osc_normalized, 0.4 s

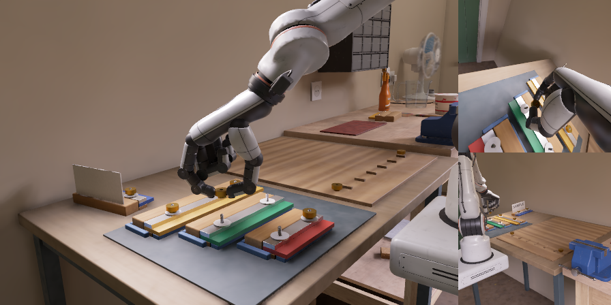R 415 403 78, 0 -1 -100, 87 49 0, 8, tips 24 45 154, 25 85 156, 9 63 89, -14 61 79, -32 59 72. Camera -38 858 317, 67 -71 -24, -73 -68 -4

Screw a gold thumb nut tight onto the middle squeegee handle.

[-0.004, 0.012, -0.121, 0.000, 0.000, 0.000, 1.00, 0.000, 0.000, 0.000, 0.000, 0.000, 0.000, 0.000, 0.000, 0.000, 0.000, 0.000, 0.000, 0.000, 0.000, 0.000]
